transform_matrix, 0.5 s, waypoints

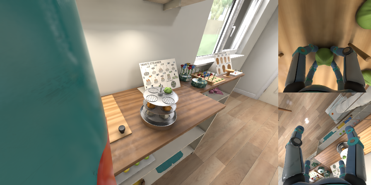R 412 -73 550, 0 0 -100, 0 100 0, 126, tips 0 -73 123, 72 0 123, 0 72 123, -72 0 123. L -118 642 24, 0 0 -100, -71 71 0, 47, tips 0 30 123, 31 0 123, 0 -30 123, -30 0 123. Base. Head 60 32. Camera 120 78 471, 42 74 -53, 87 -50 0
right matrix: -1.000 0.000 -0.002 0.412 0.000 1.000 0.000 -0.073 0.002 0.000 -1.000 0.550; gripper: 0.126; thumb: 0.000 -0.073 0.123; index: 0.072 0.000 0.123; middle: 0.000 0.072 0.123; ring: -0.072 0.000 0.123
left matrix: -0.708 -0.707 -0.002 -0.118 -0.707 0.708 0.000 0.642 0.002 0.001 -1.000 0.024; gripper: 0.047; thumb: 0.000 0.030 0.123; index: 0.031 0.000 0.123; middle: 0.000 -0.030 0.123; ring: -0.030 0.000 0.123
base: 0.000 0.000 0.000
head: 1.048 0.557

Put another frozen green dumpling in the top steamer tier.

right matrix: -1.000 0.000 -0.003 0.412 0.000 1.000 0.000 -0.073 0.003 0.000 -1.000 0.550
left matrix: -0.708 -0.707 -0.002 -0.117 -0.707 0.708 0.000 0.642 0.002 0.001 -1.000 0.048; gripper: 0.030; thumb: 0.000 0.025 0.123; index: 0.027 0.000 0.122; middle: 0.000 -0.026 0.122; ring: -0.027 0.000 0.123
head: 1.046 0.558
